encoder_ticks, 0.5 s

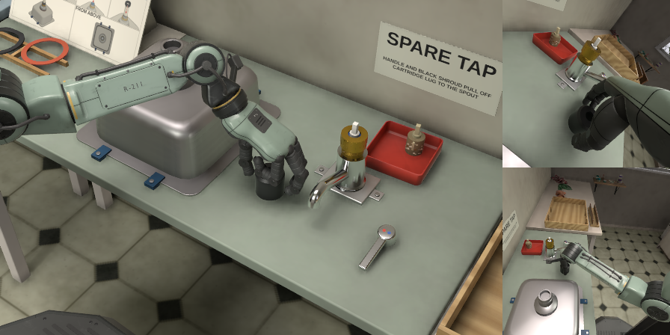R joints 32 -1 96 -28 -71 51, 437 -319 37, -1 0 -100, 18 -98 0, 70, tips 20 12 149, 31 100 150, 8 101 150, -14 48 80. Torso joints 743. Camera -339 -881 974, 57 45 -69, 61 -79 -1
2416,2039,3145,1728,1237,2626,70,20,12,149,31,100,150,8,101,150,-14,48,80,743

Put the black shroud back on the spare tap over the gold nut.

2417,2038,3144,1727,1243,2628,54,20,19,149,31,91,150,8,91,150,-14,48,80,743
